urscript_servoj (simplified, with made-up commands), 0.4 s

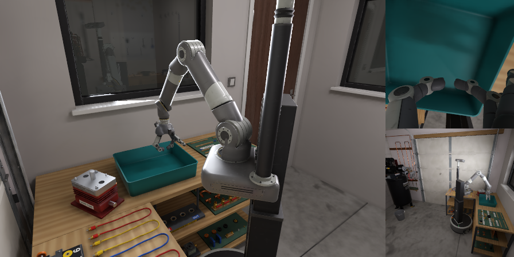R joints 29 34 -7 110 -5 42 77, 484 -287 151, 0 0 -100, -60 -80 0, 18, tips 0 -22 158, 30 125 157, 0 19 160, -30 123 159. Torso joints 834. Base. Camera 9 858 753, 24 -90 -35, -97 -25 0
servoj([0.5015, 0.5883, -0.1142, 1.9227, -0.0803, 0.7362, 1.3353])
rq_move(225)
set_thumb([0.000, -0.022, 0.158])
set_index([0.030, 0.125, 0.157])
set_middle([0.000, 0.019, 0.160])
set_ring([-0.030, 0.123, 0.159])
set_torso([0.834])
set_base([0.000, 0.000, 0.0000])

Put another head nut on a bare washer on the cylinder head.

servoj([0.7375, 0.6027, -0.0586, 1.9138, -0.1354, 0.7234, 1.0534])
set_ring([-0.030, 0.125, 0.157])
